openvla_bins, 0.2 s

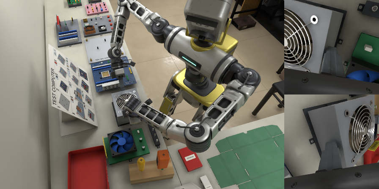R -105 -23 1171, 21 96 16, 20 12 -97, 0. L -54 114 1066, -9 32 94, 28 92 -28, 0. Base. Camera 996, -1 -60 -80

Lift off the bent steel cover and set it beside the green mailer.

129 119 116 128 128 129 0 127 119 116 128 128 128 0 128 128 128
